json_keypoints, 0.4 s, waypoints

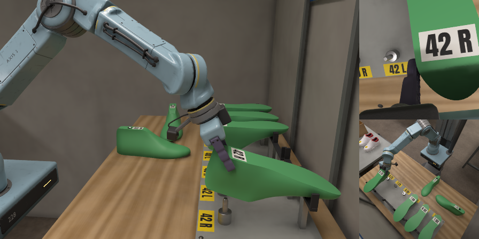R 723 -52 165, 48 3 -88, 5 -100 -1, 66. Base. Camera 689 -705 433, -10 95 -29, 99 10 0
{"arm": {"points": [665.0, -56.4, 270.2, 720.5, -9.3, 165.6, 725.1, -95.3, 164.7]}, "base": [0.0, 0.0, 0.000]}

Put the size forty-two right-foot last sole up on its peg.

{"arm": {"points": [657.1, -56.1, 258.9, 718.5, -14.1, 157.3, 722.6, -90.9, 157.0]}, "base": [0.1, 0.1, 0.000]}
